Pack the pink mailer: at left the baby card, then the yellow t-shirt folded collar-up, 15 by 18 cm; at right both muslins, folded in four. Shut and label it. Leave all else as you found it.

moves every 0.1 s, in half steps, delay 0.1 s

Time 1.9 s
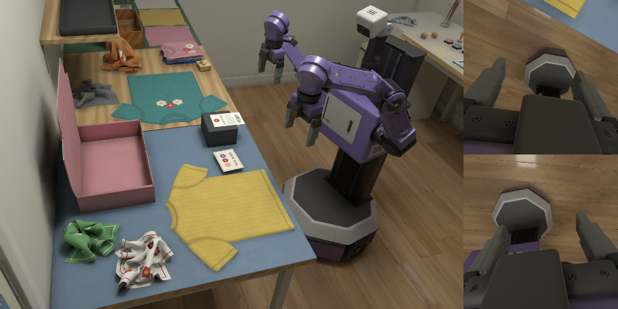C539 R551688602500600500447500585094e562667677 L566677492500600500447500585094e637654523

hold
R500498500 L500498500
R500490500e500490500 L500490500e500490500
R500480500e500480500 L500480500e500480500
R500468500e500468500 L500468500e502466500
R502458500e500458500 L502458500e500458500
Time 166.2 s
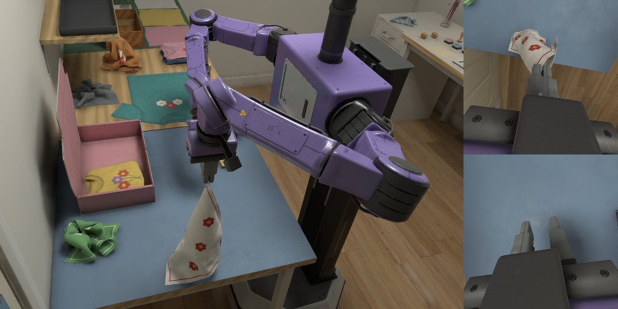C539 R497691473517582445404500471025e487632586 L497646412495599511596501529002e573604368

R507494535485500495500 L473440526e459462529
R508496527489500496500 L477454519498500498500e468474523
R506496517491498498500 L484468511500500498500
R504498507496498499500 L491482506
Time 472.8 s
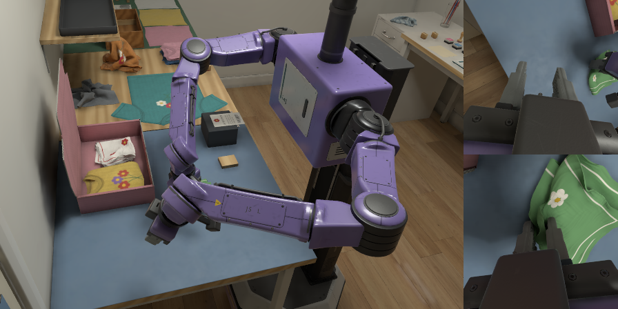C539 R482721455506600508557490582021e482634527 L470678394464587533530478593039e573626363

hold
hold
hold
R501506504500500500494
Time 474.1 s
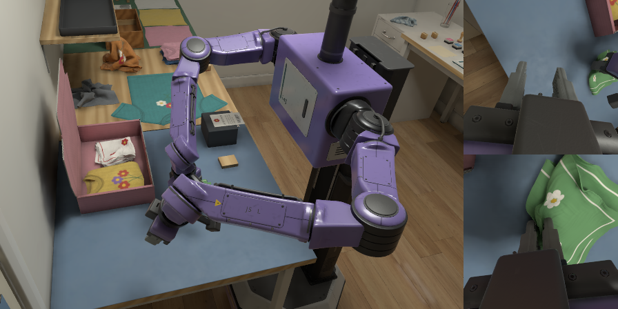C539 R483721456505600507557491582009e482633529 L470678394464587533530478593039e573626363

R501502504498500500497
Re498506509
R500502502500500500500
hold
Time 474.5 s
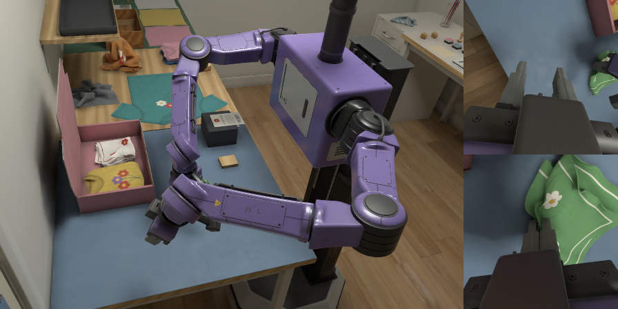C539 R483721456505600506557492582005e481633530 L470678394464587533530478593039e573626363

R500502500500500500497
hold
R500502500500500500500
R500502500500500500504
hold
R500496502500500500504
R503486505498500502500
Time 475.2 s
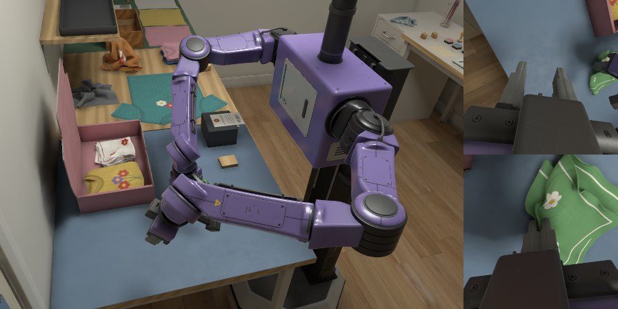C539 R483721456505600506557492582005e481633530 L470678394464587533530478593039e573626363

R506474509496500503500
R506464511496500503500
R509460514496498503500e493478526
R511458516496498503500
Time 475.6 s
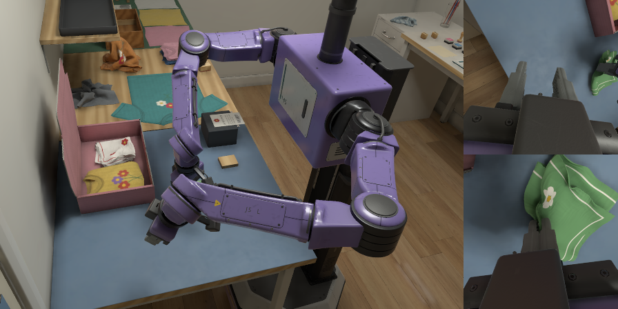C539 R484715458503600504557495582005e480629533 L470677394464587533530478593039e573626363

R517456521495496503500
R517454525
R520450527496494501500
R520450527496492501500e497472537
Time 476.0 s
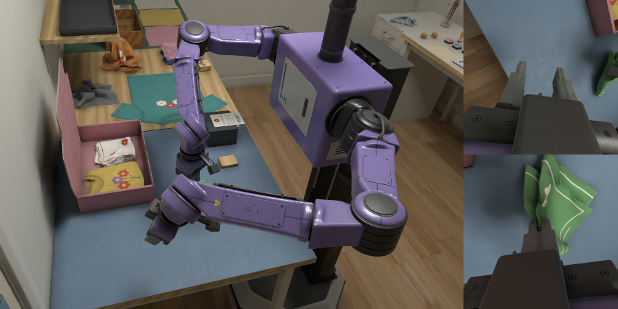C539 R487707462501600501555498584005e479623540 L470678394464587533530478593039e573625363

R518448527498490502500
R512448528498488502500
R506442529500486502500
R504440530500482502500e505466534
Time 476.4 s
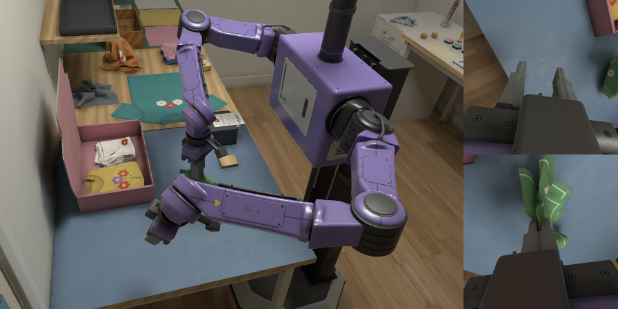C539 R490697467499600500549501587005e480617546 L470678394464587533530478593039e573625363

R502436528503478504500e505470534
R500438529503476505500e506472529
R499448523503478505500e506476521
R499462516503482505500
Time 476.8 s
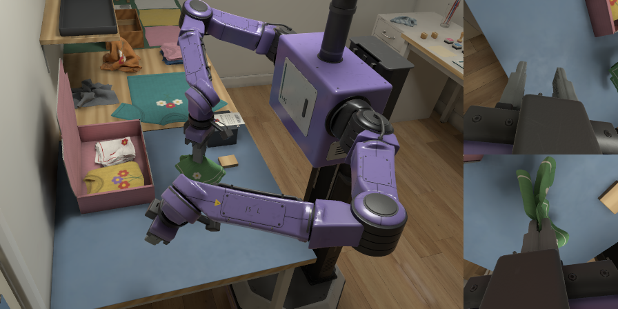C539 R490686472496600501536501593005e481612552 L470677394464587533530478593039e573625363

R500480510
hold
hold
R500500500
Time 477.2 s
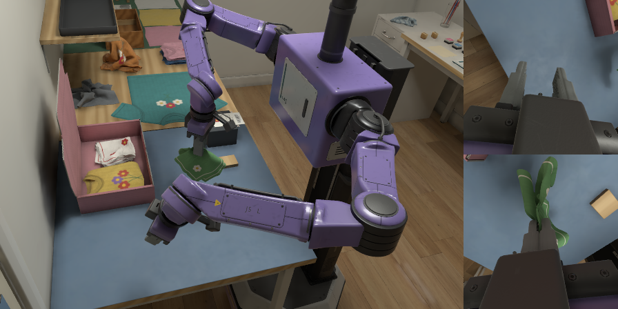C539 R490684473495600501532500595005e481610553 L470678394464587533530478593039e573625363

hold
hold
hold
hold
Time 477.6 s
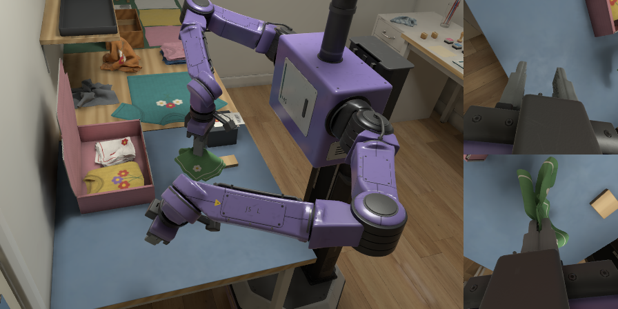C539 R490684473495600501532500595005e481610553 L470678394464587533530478593039e573625363

hold
hold
hold
hold
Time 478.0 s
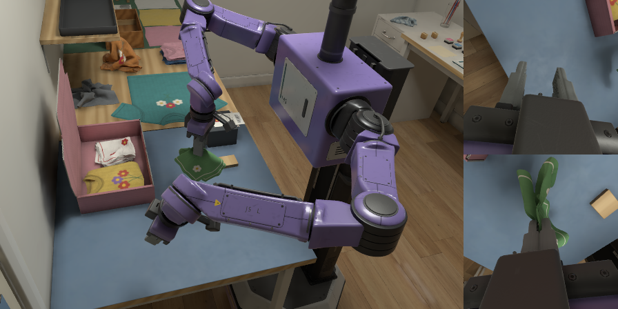C539 R490684473495600501532500595005e481610553 L470678394464587533530478593039e573625363

hold
hold
hold
R498498502500496500500
R496494503500492500500
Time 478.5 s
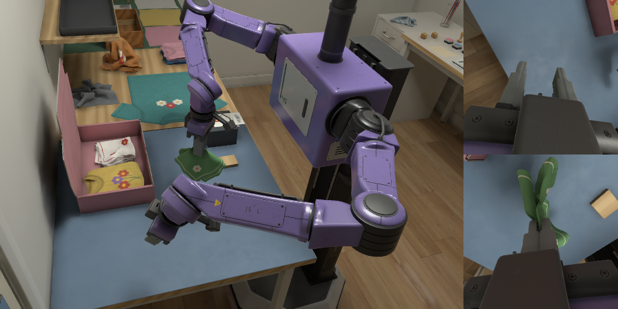C539 R490684473495600501532500595005e481610553 L470678394464587533530478593039e573625363

R491490504500488502500
R489484506500482502500
R484480509501476504500
R482476510501470504500e500504518
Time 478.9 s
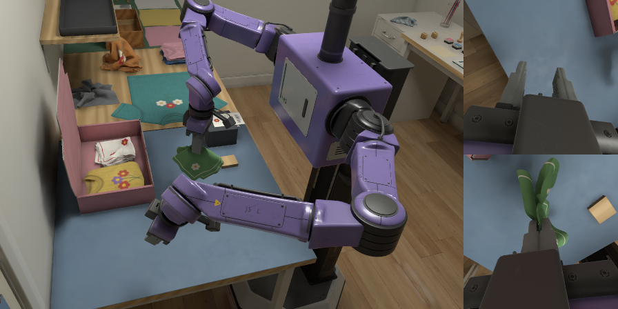C539 R488681474494600501522500598005e481610555 L470678394464587533530478593039e573625363

R478474513501466506500e500506520
R476474513501464506500e500506522
R473472516501460506500e501504526
R470470514501458506500e501504526
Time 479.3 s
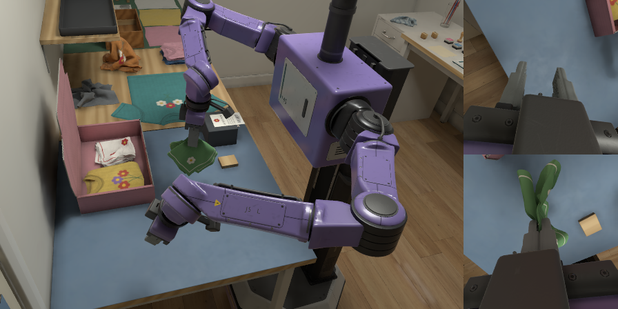C539 R484677476490600500500500600005e481611559 L470678394464587533530478593039e573625363

R471470516501456506500e501508526
R471472516501454506500e503506526
R469474517503454505500e501512526
R469476517503456505500
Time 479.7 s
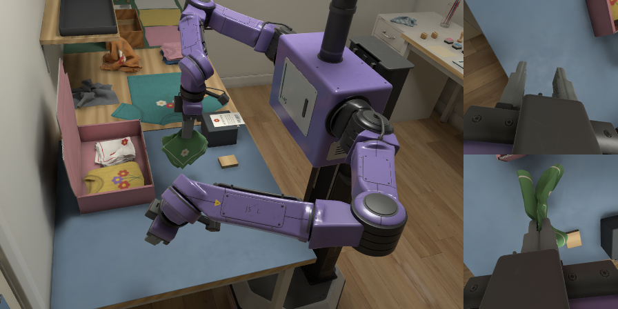C539 R478671479487599498472499596005e482612564 L470678394464587533530478593039e573625363

R468480515503458505500
R468484515503458505500
R470488514503460504500
R470492514505462503500
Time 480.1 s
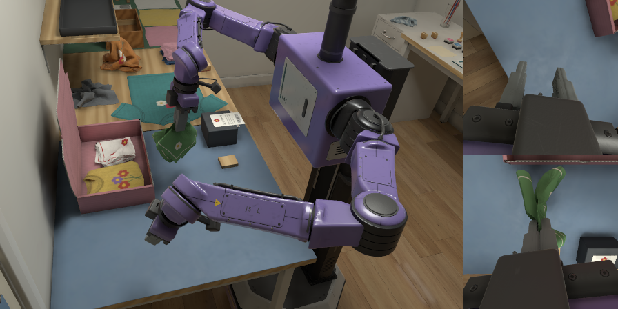C539 R473668482485599496448496585005e482614568 L470678394464587533530478593039e573625363

R470496514505466503500e499522515
R470496512505466505500
R468498513505466505500
R466496515505466505500
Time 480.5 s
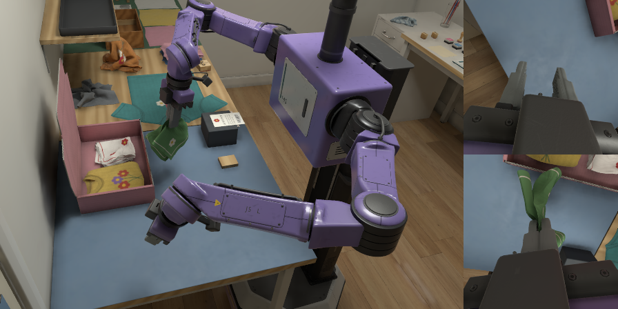C539 R467667484484599495431492572005e482617570 L470678394464587533530478593039e573625363

R466498515505466505500
R464498515507466505500
R462498516507466505500
R462496514507466505500e500518508
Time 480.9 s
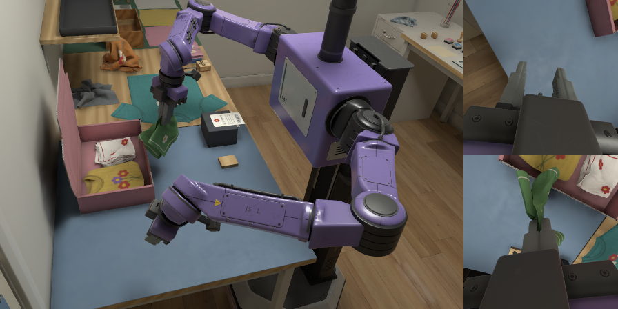C539 R461667487482598496418488555005e482619572 L470678394464587533530478593039e573625363

R462498514505466505500
R464498513505468505500
R473498510505478503500
R487498505
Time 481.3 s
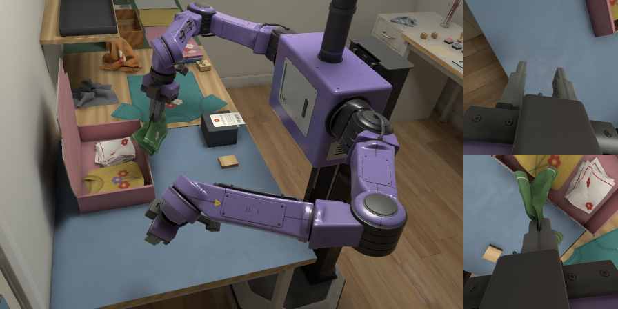C539 R454667489481598495409484538005e482622573 L470678394464587533530478593039e573625363

hold
hold
hold
hold
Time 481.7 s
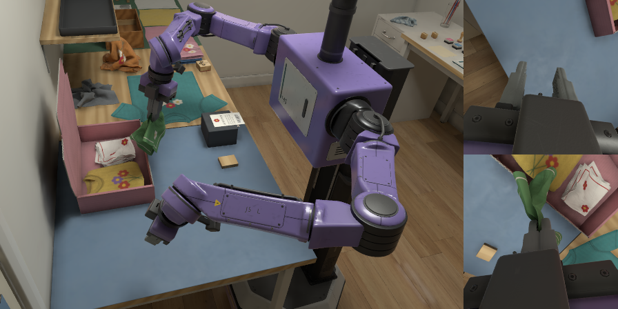C539 R454667489480598496409483537005e482622573 L470678394464587533530478593039e573625363

hold
hold
R487500505502488502500
R473498510505476503500
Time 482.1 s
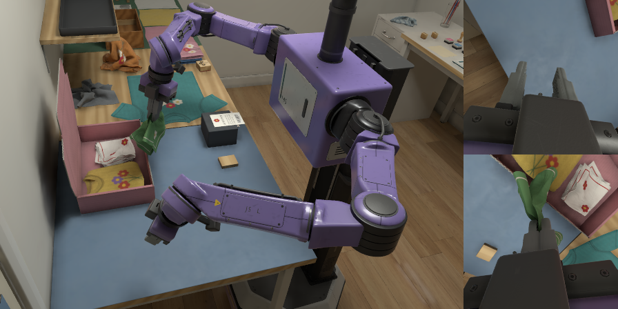C539 R454667489480598496408483536005e482622573 L470678394464587533530478593039e573625363

R462498512505468505500
R460498512506466507500e498522502
R460500512506466507500e498524502
R460500512506466507500
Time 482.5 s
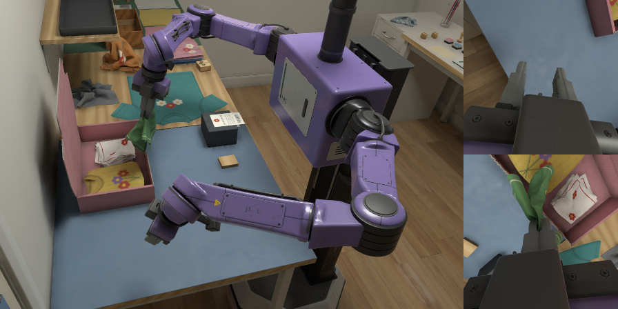C539 R447666492478597495403479516005e482625574 L470677394464587533530478593039e573625363

R461500510506466507500
R463500508506466507500
R462498506505466505500
R463500508503466505500
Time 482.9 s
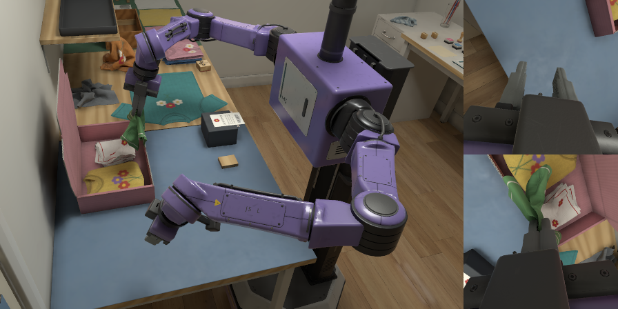C539 R440666493476597493403475494005e482627574 L470678394464587533530478593039e573625363

R463502508503464505500
R461502508502464508500
R460504506502464508500e500524502 Le500502500
R460506506500464508500
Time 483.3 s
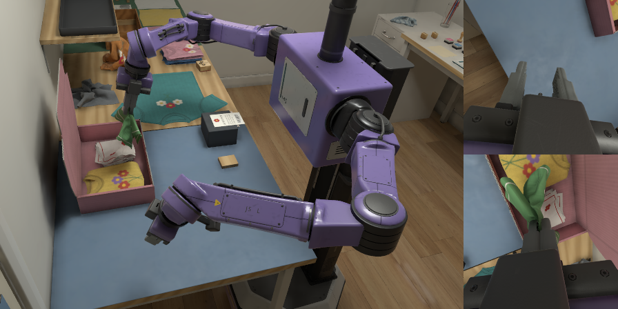C539 R433667495474596489408472473005e482630575 L470678394464587533530478593039e573625363

R462508506499464506500
R462508506499464506500
R462510504499464506500
R462510502498464509500
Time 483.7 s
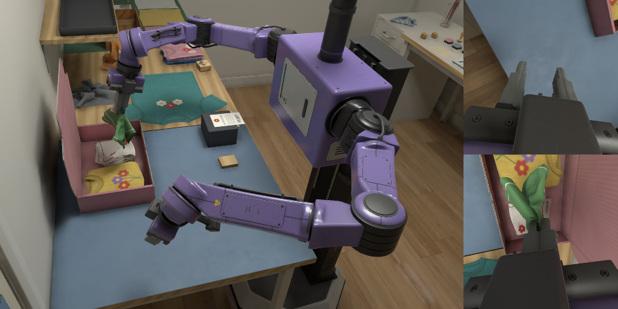C539 R426668495474595483417469453005e482634575 L470678394464587533530478593039e573625363

R461514500497466507500
R463514499497466507500e498522492
R464514495497466507500e498522488
R466516493497468505500e497520484
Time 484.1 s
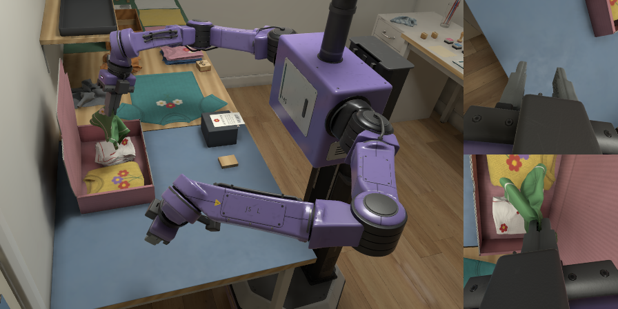C539 R419671495475594476430465437005e482637574 L470678394464587533530478593039e573625363

R465520491497468505500e496516482
R463524489497468505500e495518476
R462538485497468505500e496524472
R460548484497468505500e495526464
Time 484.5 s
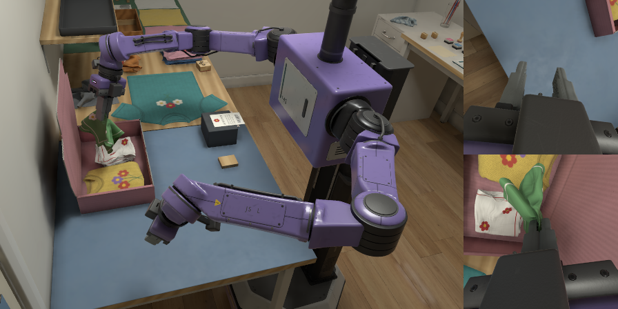C539 R412675493478593470445463425005e481640570 L470678394464587533530478593039e573625363

R464548483496474503500
R473540487496480503500
R484524493496488503500
hold
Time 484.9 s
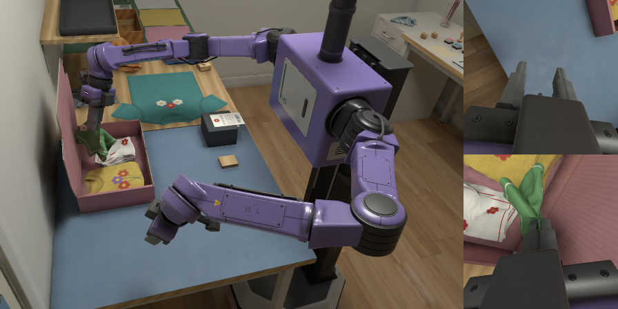C539 R407683491481592465456460419005e481644564 L470678393464587533530478593039e573625363

hold
R502498500
hold
hold
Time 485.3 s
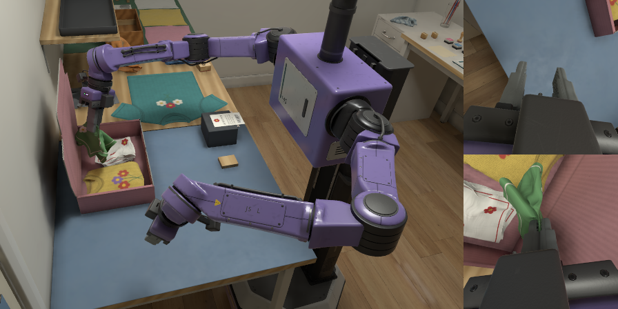C539 R407683491481592464457460419005e481644564 L470678394464587533530478593039e573625363

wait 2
R497500496
R493500493
R490500490
R488502490
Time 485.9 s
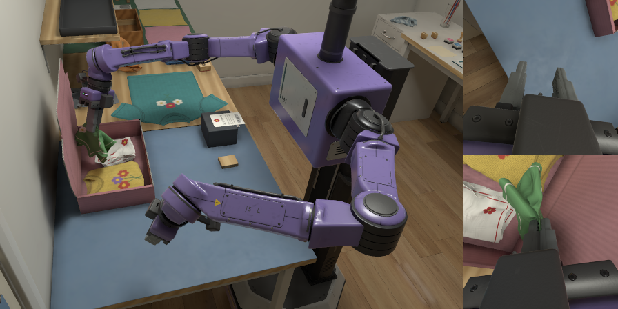C539 R406683490481592464457460419005e480643563 L470678394464587533530478593039e573625363

R496510499496500503500
R502518510
R509528523495500503500
R510534531
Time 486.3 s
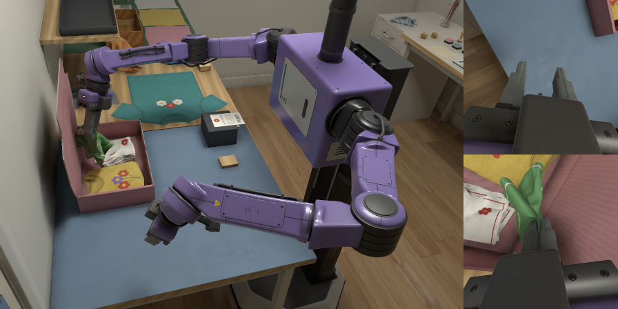C539 R406685490480591463457458420005e481645565 L470678393464587533530478593039e573625363

R513540534e514524538
R515538532e515524534
R515536532e512520530
R515534532502500498500e511516526
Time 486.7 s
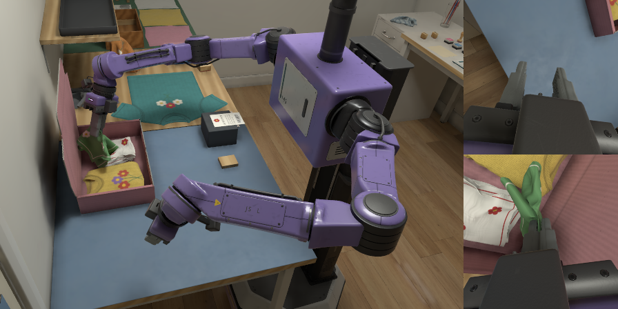C539 R408692496480590462458457420005e484649571 L470678394464587533530478593039e573625363

R515534534504500497500
R517534531505500497500
R515532532507498496500
R515534532507498496500
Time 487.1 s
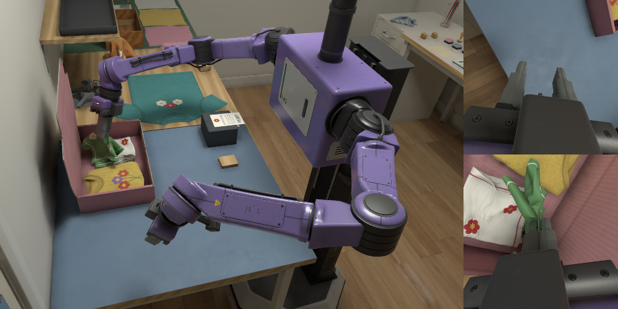C539 R411698502481591464457459420005e486651576 L470678394464587533530478593039e573625363

R515534536507500496500
R517536535509500496500
R520536539511500494500
R523540542514500491500
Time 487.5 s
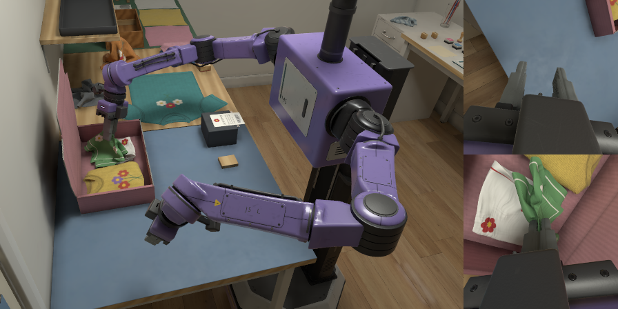C539 R413704508483593469456464417005e487651579 L470678394464587533530478593039e573625363

R523542544518500490500e506508507
R521538543518500490500
R517530533517500492500
R511520524511500494500
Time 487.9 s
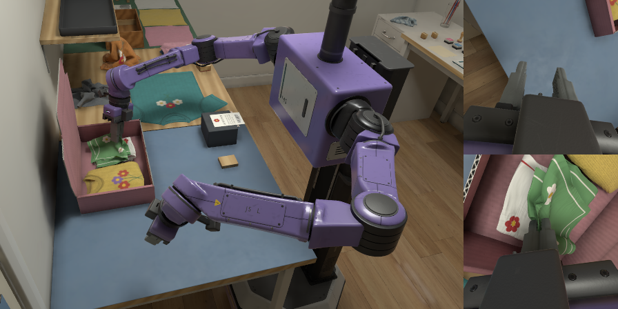C539 R417712515489597478454476415005e488652581 L470678394464587533530478593039e573625363

R507512513507500496500
hold
hold
hold
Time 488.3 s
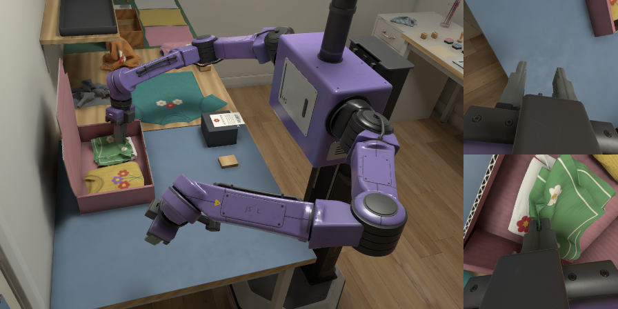C539 R418714518491598483454480414005e488652580 L470678394464587533530478593039e573625363

R502500502500500500490
R503500504
R504502507
R504504509502498500500
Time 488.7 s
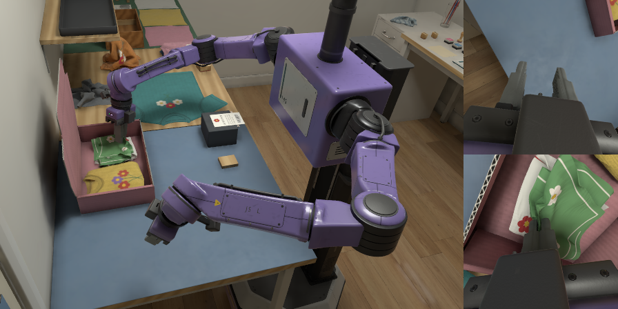C539 R419714518491598483454480414004e488652581 L470678394464587533530478593039e573625363

R506506511
R506506511
R506504511504500497500
R506502509504500497510
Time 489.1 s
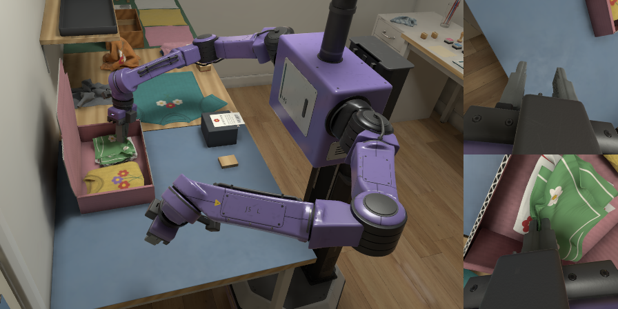C539 R420715520491598484454481413004e489652582 L470678394464587533530478593039e573625363

R504500509504500497504
R504500507
R504500507504500499507
R506500507505500497516
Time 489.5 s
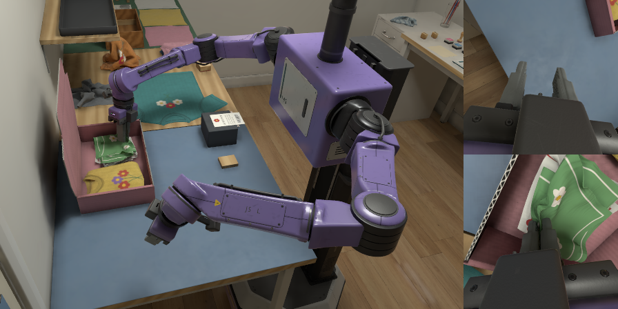C539 R421715521492599485454483413013e489652583 L470678394464587533530478593039e573625363

R504498507505500497500
R504498507505500497509
R503498505
R503498505504500497506
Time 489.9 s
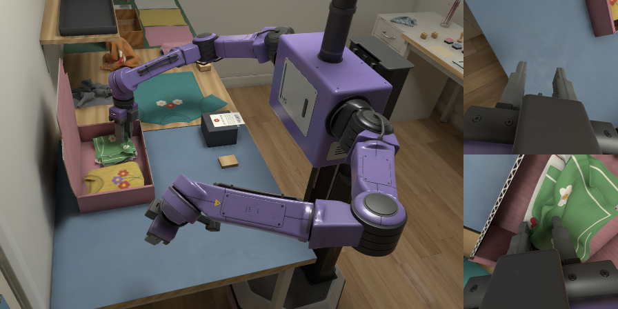C539 R421715523494599489454487412032e489651582 L470678394464587533530478593039e573625363

R503498505504500497500
R503498505
R503498505504500499500
hold
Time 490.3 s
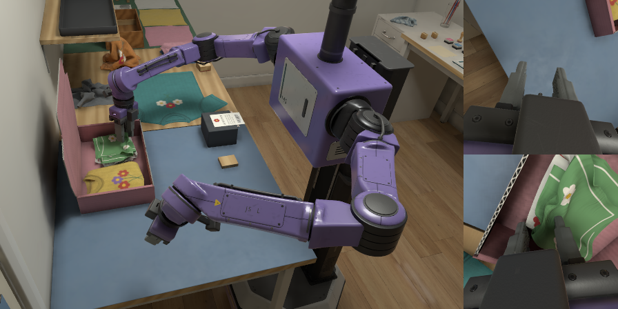C539 R422714524495599490453489412038e489651582 L470678394464587533530478593039e573625363

R503490504
R503480504500502500503
R501468504e502494508
R500458502500504500500e501492506
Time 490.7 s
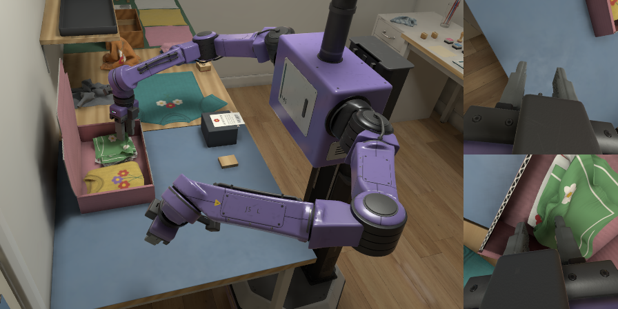C539 R422712524495599491453490413041e489650583 L470678394464587533530478593039e573625363

R500454502500504500500
R500450502500506500500
R502454502500506500500
R504458499500510500500
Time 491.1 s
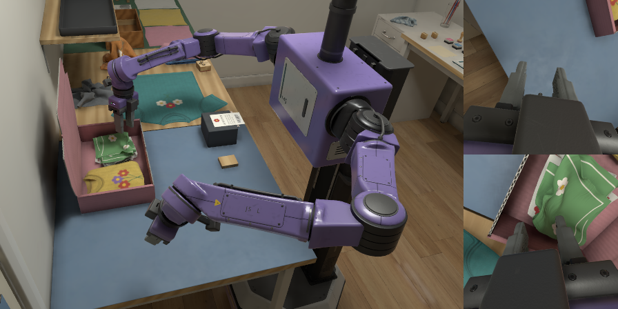C539 R422703525495599491450490414041e489647584 L470678394464587533530478593039e573625363

R504462497498514502500
R507464493496520503500
R508464488493528506500
R511464485491534508500
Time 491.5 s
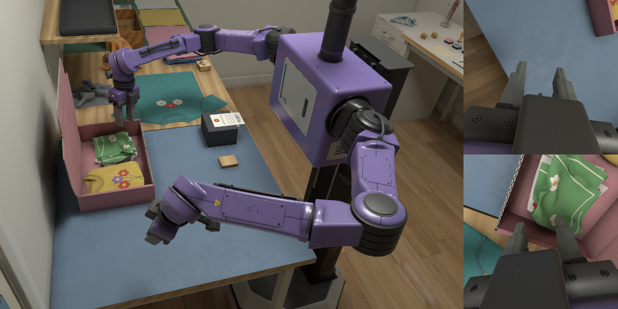C539 R423696523492599490441487421041e489644586 L470678394464587533530478593039e573625363

R511464483492540510500e508492517
R512464481492542510500e507494515
R512468479490542510500
R511468482490540510500
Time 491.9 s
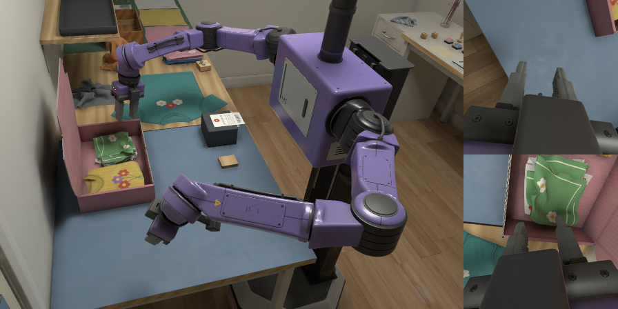C539 R425690520482598488424479439041e490642589 L470678394464587533530478593039e573626363

R511474483492536510500
R509476484491532508500
R508484488493524506500
R505490493497516505500
